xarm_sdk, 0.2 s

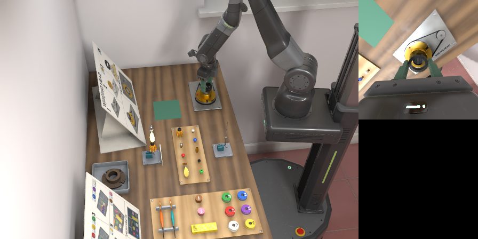R 415 -159 86, 0 1 -100, -47 -88 -1, 51. Camera 466 1254 1341, 4 -69 -72, -100 -5 0
arm.set_servo_cartesian([415.1, -158.6, 85.8, -179.7, 0.1, -28.0])
arm.set_gripper_position(393)

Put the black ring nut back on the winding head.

arm.set_servo_cartesian([415.9, -159.0, 76.2, -179.7, 0.1, -28.0])
arm.set_gripper_position(317)
